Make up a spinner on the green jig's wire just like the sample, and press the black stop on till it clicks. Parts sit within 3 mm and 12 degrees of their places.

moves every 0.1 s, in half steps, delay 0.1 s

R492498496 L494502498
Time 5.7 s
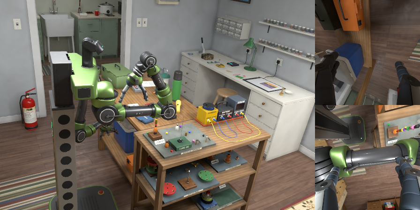C525 R478663608500600500592500538126t500425646i512574647m488574647e521685627 L421821758518587545411534470126t500575645i512426647m488426647e377765665

L494502496
hold
hold
R494500496
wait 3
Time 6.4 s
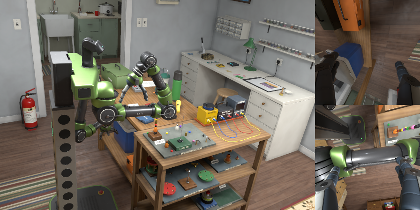C525 R479663608500600500592501538126t500425646i512574647m488574647e521685627 L421821758517587545411533470126t500575645i512426647m488426647e377765665

hold
Lt500499500i500501500m500501500
L492500502502494498500t500491500i500509500m500509500
L486498506506486498500t500488500i500512500m500512500
L480496511510476496500t500489500i500511500m500511500
L474494515512468496500t500489500i500511500m500511500
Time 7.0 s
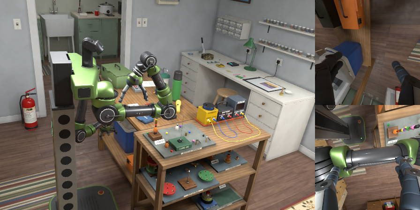C525 R478663608500600500592500538126t500425646i512574647m488574647e521685627 L420821759515586549413535465109t500564646i512438647m488438647e377765664

L470492515514464494500t500489500i500511500m500511500
L468490515514462494500t500489500i500511500m500511500
L466488515514462494500t500489500i500511500m500511500
L464488513514462496500t500489497i500511496m500511496
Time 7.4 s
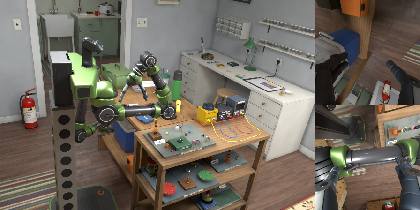C525 R478663609500600500592500538126t500425646i512574647m488574647e521685627 L415820763506581558424541450083t500551646i512451647m488451647e378765664

L464488511516462496500t500489493i500511492m500511492
L464488509516462496500t500488486i500513485m500513485
L464488507516462496500t500488486i500512487m500512487
L464488503514464498500t500489491i500511492m500511492
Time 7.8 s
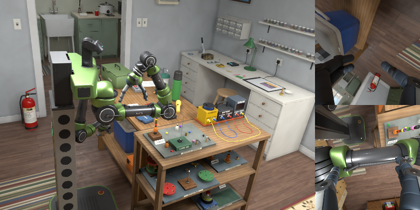C525 R478663609500600499592500538126t500425646i512574647m488574647e521685627 L409818766493576565438548438050t500535634i512468633m488468633e378765663

L468488501512470498500t500498500i500500499m500500499
L474492499510476498500t500492495i500506497m500506497
L484494498t500496498i500503499m500503499
R496500490 Lt500489494i500508497m500508497
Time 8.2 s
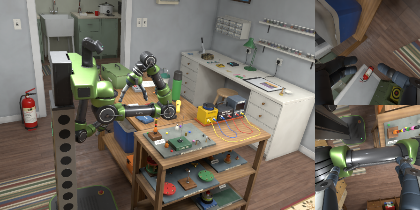C525 R478663609500600499592500538126t500425646i512574647m488574647e521685627 L404816767484572568449552432036t500527628i512474630m488474630e379765663

Lt500498500i500501500m500501500
Lt500502502i500499501m500499501
hold
hold
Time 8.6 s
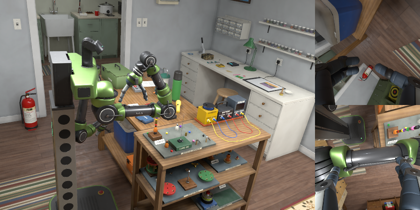C525 R478663609500600499592500538126t500425646i512574647m488574647e521685627 L404816767483572568449553432034t500526630i512475630m488475630e379765663

hold
L494498492t500501500
L492498490
hold
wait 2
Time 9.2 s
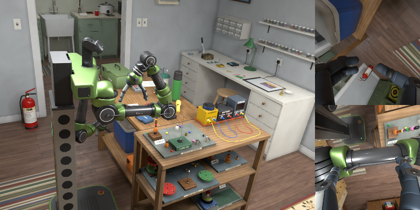C525 R478663610500600499592501538126t500425646i512574647m488574647e521685627 L404816767484572568449553432036t500527630i512474630m488474630e379765663

hold
R496498486 L494496488
R496490486e498516496 L494488488e499494520
R496476486e498502496 L494474488e499480520
R494460486e498486496 L492460486e499464520
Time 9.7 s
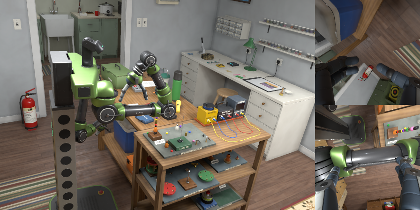C525 R478661609500600499592501538126t500425646i512574647m488574647e521683627 L404813767483571568449553432036t500527630i512474631m488474631e379764663

R492446488e498474496 L492448486e499456520
R490440488e500470496 L490444488e499454520
R492444488e498472496 L490448488e499454520
R492450488e498478496 L490452486e499454520
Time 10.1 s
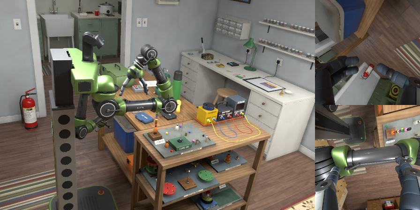C525 R478651609500600499592501538126t500425646i512574647m488574647e521673627 L404804767483571568449553432036t500527630i512474631m488474631e379755663

R492452488e498480498 L492454486e499454520
R492450488e498480498 L492452486e499454520
R492450486e498478496 L490452486e499454520
R490450486e498480496 L490452486e499454520
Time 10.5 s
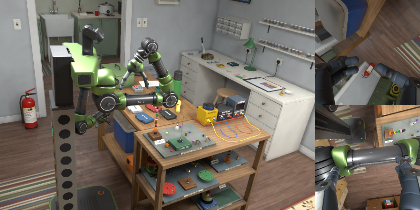C525 R479642609499600499592501538126t500425646i512574647m488574647e521664627 L405795767484571568449553432036t500527630i512474631m488474631e379746663

R490450486e498478496 L490452486e499454520
R490448486e498478498 L490450484e499454522
R490450486e498480496 L488452484e501454522
R490450484e498480496 L488452484e501454522
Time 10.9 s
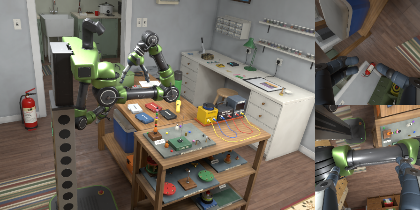C525 R479633610499600499592501538126t500425646i512574647m488574647e521654627 L405786768484571568449553432036t500527630i512474631m488474631e379737662

R490454484e498484496 L488456484e501454522
R490460482e498492496 L488462484e501454522
R490474484 L488476484e501468522
hold
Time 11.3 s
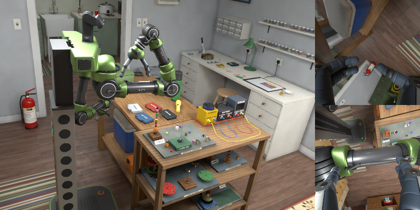C525 R479626610500600499592501538126t500425646i512574647m488574647e521647627 L405778768483571568449553432036t500527630i512474631m488474631e379728662

R490498484
hold
hold
hold
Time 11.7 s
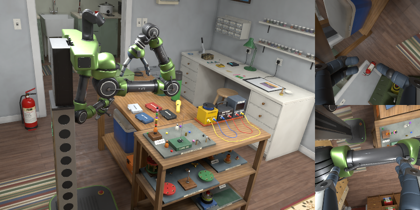C525 R479626610499600499592501538126t500425646i512574647m488574647e521647627 L405779768483572568449553432036t500527630i512474631m488474631e379727662

hold
L492490506506490498500
L493482530512482496500
L493472556518470494500
R496504492 L498498496500500500500
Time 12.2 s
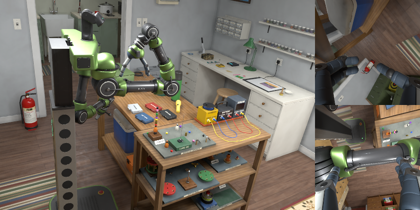C525 R478626607500600500592500538126t500425646i512574647m488574647e521647627 L403776771478568570456557431036t500527630i512474631m488474631e381728666

hold
hold
hold
hold
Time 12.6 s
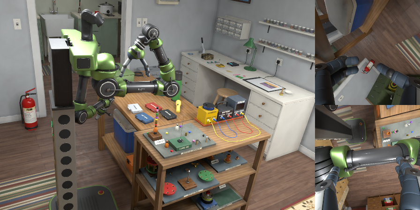C525 R478627608499600500592501538126t500425645i512574647m488574647e521648627 L404778768480570569452554431036t500527630i512474631m488474631e380728664

L496498504502498498500
L499492522506492498500
L501484542512484496500
L498478560516476494500
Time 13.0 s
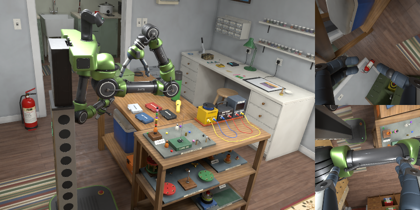C525 R478627608499600500592501538126t500425645i512574647m488574647e521648627 L404776771478568570456557431036t500527630i512474631m488474631e381729666

L490476566518468492500
L478478561516464492500
L467484551514464494500
L463492533510468496500
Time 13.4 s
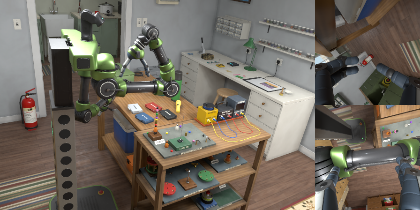C525 R478626608499600500592501538126t500425645i512574647m488574647e521648627 L401772782467562571472565430036t500527630i512474631m488474631e386731674

L466498517508474498500
L476502503504484500500
R496500498 L486502500502492500500
hold
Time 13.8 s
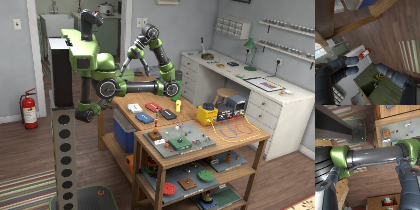C525 R478626608499600500592501538126t500425645i512574647m488574647e521648627 L397772784459560569481568429036t500527630i512474631m488474631e388732676

hold
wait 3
L498502504
hold
L498502504
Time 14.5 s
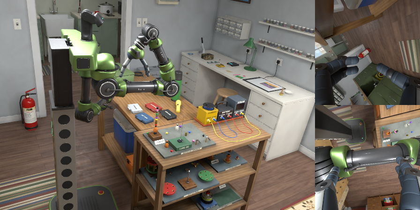C525 R478626608499600500592501538126t500424645i512574647m488574647e521648627 L397772784458560568481568429036t500527630i512474631m488474631e388732677

hold
hold
R496504498500500500500 L498500498
hold
hold
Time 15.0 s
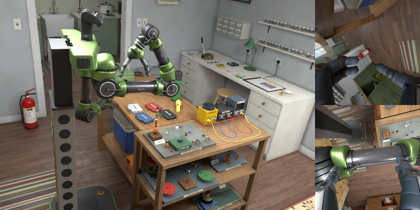C525 R478627608499600499592501538126t500424645i512574647m488574647e521649627 L397772784458560568481568429036t500527630i512474631m488474631e388732677

hold
hold
R496498498
R502486500498500506500
R510470502494500514500
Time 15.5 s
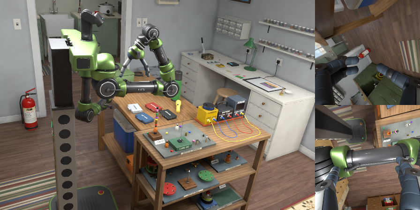C525 R479626608498600499592502538126t500425645i512574647m488574647e521648627 L397772784458560568481568429036t500527630i512474631m488474631e388732677

R520454507489500524500
R526444511487500530500
R530440515485500534500
R532440515485500534500
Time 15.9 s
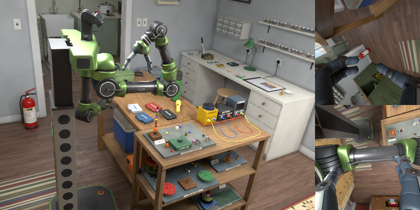C525 R483617610481598492590520537126t500425645i512574647m488574647e521648627 L397772784458560568481568429036t500527630i512474631m488474631e388732677

R530450513487500528500
R524462509489500522500
R512480504
hold
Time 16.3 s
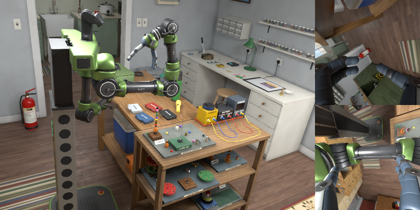C525 R488610612467593485586536535126t500425645i512574647m488574647e521648627 L397772784458560568481568429036t500527630i512474631m488474631e388732677

hold
hold
R496498498
hold
R496494498 L498496500
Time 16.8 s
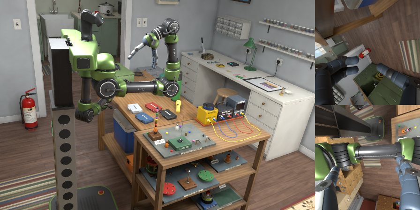C525 R488609612467593485586536535126t500425645i512574647m488574647e521648627 L397772784458560568481568429036t500527630i512474631m488474631e388732677

R496486498e500502496 L498488500e505490524
R496474498e500490496 L496476500e505476522
R496462498e500478496 L496464500e505462522
R496454496e500468496 L496456498e505456522
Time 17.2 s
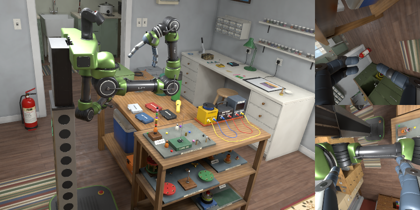C525 R488606612467593485586536535126t500425645i512574647m488574647e521644627 L397768785458560568481568429036t500527630i512474631m488474631e388728677

R496444496e500458498 L496446498e505454524
R496440498e500454498 L496442498e505452524
R496440498e500456498 L496442500e505452524
R496444498e500460498 L498446500e505452524
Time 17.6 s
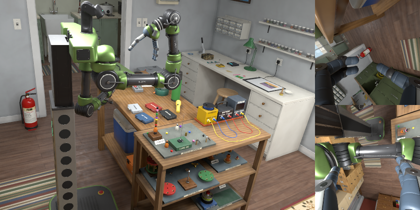C525 R488595612467593485586536535126t500425645i512574647m488574647e521634627 L397758784458560568481568429036t500527630i512474631m488474631e388719677

R496448498e500462496 L498450500e505452526
R496448498e500464498 L498450500e505452524
R496448498e500462498 L496448500e505452524
R496450498e500464498 L496450498e505452524
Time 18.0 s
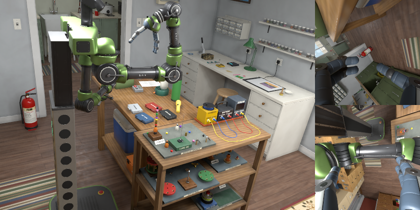C525 R488586612467593485586536535126t500425645i512574647m488574647e521625627 L397748785459560568481568429036t500527630i512474631m488474631e388710677

R496452498e500466496 L496454498e505452524
R496450498e500466496 L496454498e505452524
R496446496e500462496 L496450500e505452526
R496448496e500464496 L496450500e505452526
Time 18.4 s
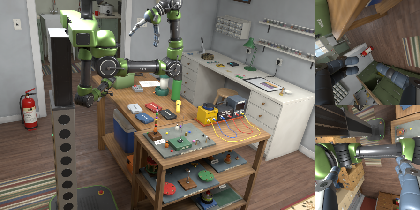C525 R488577612467593485586536535126t500425645i512574647m488574647e521616627 L397740784458560568481568429036t500527630i512474631m488474631e388701677

R496448498e500464496 L496450500e505452526
R496448498e500464498 L496450500e505452526
R496448498e500462498 L496450500e505452526
R494448498e500464498 L496450500e505452526
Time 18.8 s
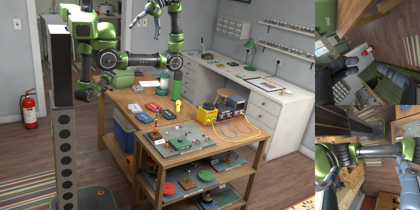C525 R488568612467593485586536535126t500425645i512574647m488574647e521607627 L397730784458560568481568429036t500527630i512474631m488474631e388692677

R494450498e500466498 L498452498e505452526
R496450498e500466498 L498452498e505452528
R496448498e500464496 L496450498e505452528
R496448496e500464496 L496450500e507452528
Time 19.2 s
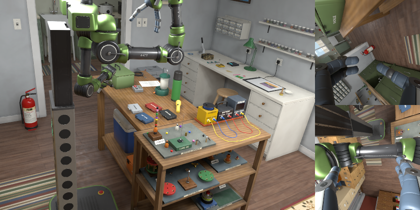C525 R488559612467593485586536535126t500425645i512574647m488574647e521598627 L397721784458560568481568429036t500527630i512474631m488474631e388683676

R496448496e500464496 L496450500e507452528
R496452496e500468496 L496456500e505452528
R496460498e498474496 L496462500e505452528
R496470498e498486498 L496474500e505464528
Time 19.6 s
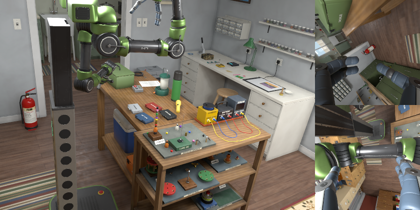C525 R488551612467593485586536535126t500425645i512574647m488574647e521589627 L397713784458560568481568429036t500527630i512474631m488474631e388674676

R496482498 L496484500e505480528
hold
hold
hold
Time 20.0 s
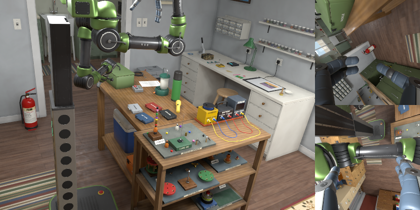C525 R488549612467593485586536535126t500425645i512574647m488574647e521587627 L397711784458560568481568429036t500527630i512474631m488474631e388671676

L502498502504494494500
L508494506506488488500
L518490512511480480500
L524486515513476474500
L528484515513472472500
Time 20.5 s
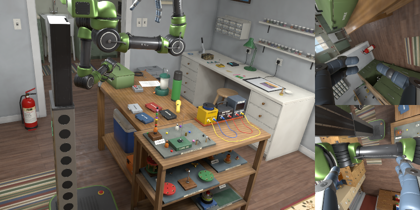C525 R488549612467593485586536535126t500425645i512574647m488574647e521587627 L399710786458560568492572431036t500527630i512474631m488474631e389671678

L530484515513470470500
L532484513511470468500
L532484511511470468500
L534482509509470468500
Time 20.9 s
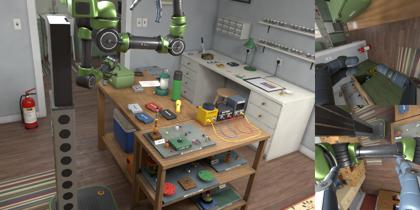C525 R488549612467593485586536535126t500425645i512574647m488574647e521587627 L405707788457563565517576438036t500527630i512474631m488474631e390671682

L536484507507470468500
L538484505505470468500
L538484505503468468500
L540484501501468468500
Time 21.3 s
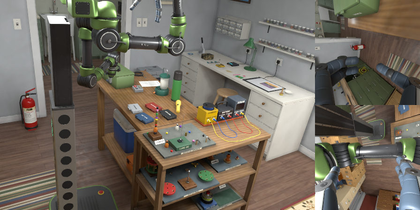C525 R488549612467593485586536535126t500425645i512574647m488574647e521587627 L412704790457568559543573447036t500527630i512474631m488474631e392672687

L542482499501468466500
L544482495499470466500
L546480493497470466500
L548480491493470468500
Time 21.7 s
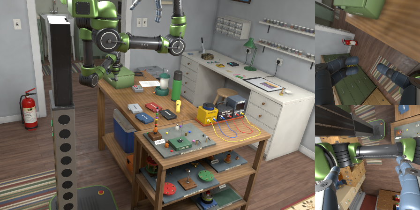C525 R488549612467593485586536535126t500425645i512574647m488574647e521587627 L421701789461576551566562457036t500527630i512474631m488474631e394672691

L550478489491472468500
L550478485489472468500
L552474483489472466500
L555472479485472466500
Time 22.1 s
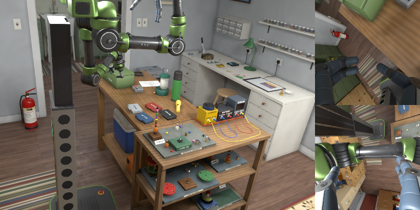C525 R488549612467593485586536535126t500425645i512574647m488574647e521587627 L430697787469586541583546468036t500527630i512474631m488474631e396672695

L557470479483474468500
L559468476481474469500
L559466472479476469500
L561460468477476469500
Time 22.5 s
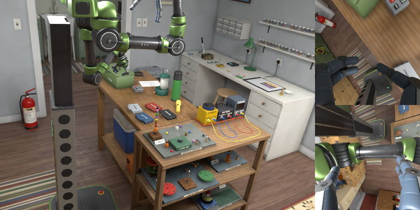C525 R488549612467593485586536535126t500425645i512574647m488574647e521587627 L441691783480594527594526479036t500527630i512474631m488474631e398671700

L559458466475478469500
L559454464475478469500
L555454461473480471500
L547458465475484477500
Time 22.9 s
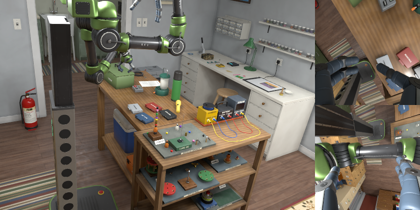C525 R488549612467593485586536535126t500425645i512574647m488574647e521587627 L453684777496599511599505490036t500527630i512474631m488474631e400671704

L535466471480490483500
L518480482488494490500
hold
hold
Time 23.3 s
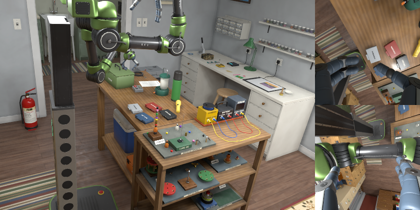C525 R488549612467593485586536535126t500425645i512574647m488574647e521587627 L459678772505600500600495496036t500527630i512474631m488474631e401670706

hold
L496502498
hold
L496502496
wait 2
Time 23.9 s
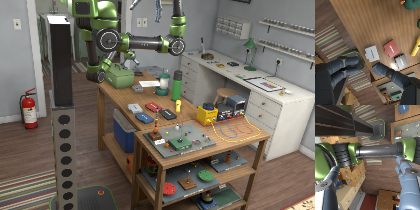C525 R488549612467593485586536535126t500425645i512574647m488574647e521587627 L459678772505600500600495496036t500527630i512474631m488474631e401670706

hold
hold
B501495495
B502487488
R498500492 B503476478
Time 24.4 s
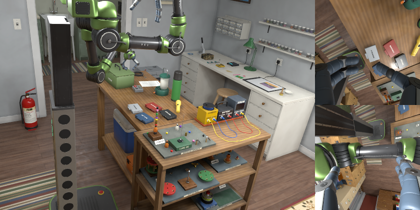C525 R487548612467593485587536534126t500425645i512574647m488574647e522587623 L461679771505600500600495496036t500527630i512474631m488474631e403670704

B504467469
B506457461
B507449454
B507443448
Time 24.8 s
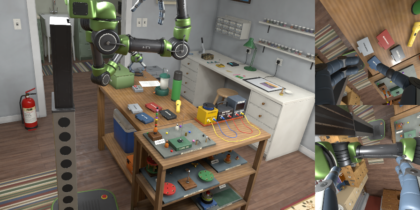C525 R493549590466593488589536526126t500425645i512574647m488574647e529587594 L481678751505600499599495486036t500527630i512474631m488474631e419670688

B507438442
B507435439
B507432437
B506431436
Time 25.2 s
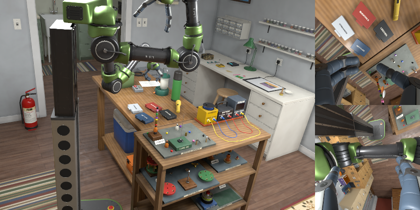C525 R497549550464593494593536511126t500425645i512574647m488574647e533587549 L512679712505600498595495470036t500527630i512474631m488474631e441670659

B507432436
B507434438
B504436438
B502441443
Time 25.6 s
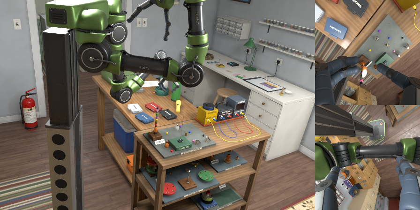C525 R492548511464593500593536494126t500425645i512574647m488574647e528588499 L537679666505600497588494453036t500527630i512474631m488474631e458670626

B505449452
B506457460
B507466468
L500506514498500500500 B505475477
